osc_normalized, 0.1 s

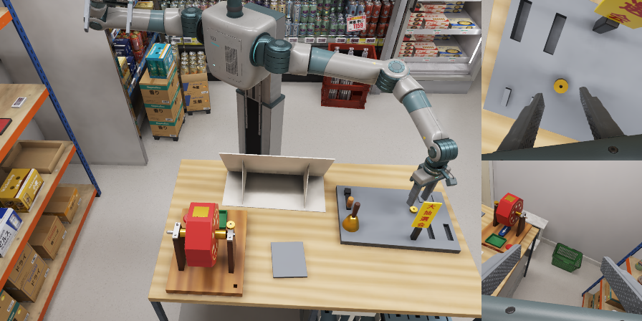R 510 -196 611, 66 56 -51, 72 -66 20, 128. L 69 908 95, 0 0 -100, 90 -44 0, 57. Base. Camera 1136 983 1216, -51 -47 -72, -65 76 -3

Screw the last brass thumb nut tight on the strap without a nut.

[0.000, 0.000, 0.000, 0.000, 0.000, 0.000, -1.00, 0.006, 0.012, -0.058, -0.001, 0.002, -0.028, 0.11, 0.000, 0.000, 0.000]
